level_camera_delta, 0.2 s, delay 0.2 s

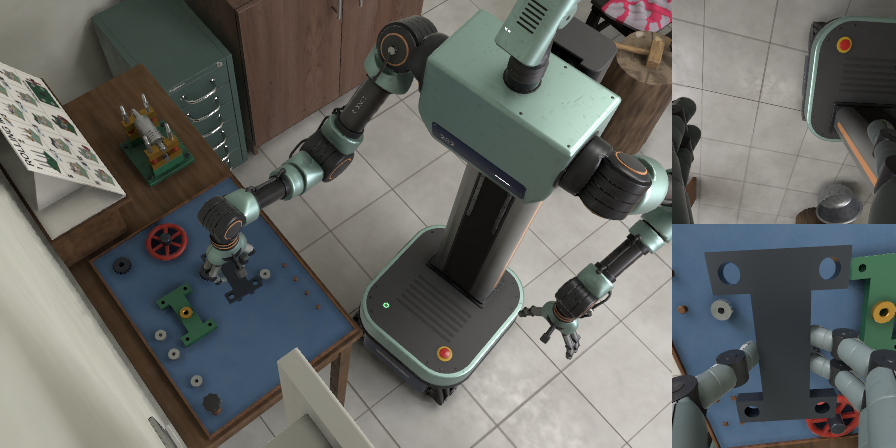R -204 1526 674, -2 100 -2, -83 -3 -55, 32, tips 0 -25 145, 12 24 146, -12 24 146. L 560 1732 602, 0 100 0, -74 0 67, 126, tips 0 75 145, 12 -74 147, -12 -74 147. Base. Camera 2446, 2 89 46, 100 -2 0

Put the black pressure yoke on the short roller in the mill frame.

R431463589500497499485t500524490i500480493m500479493 L500500500 B500500500
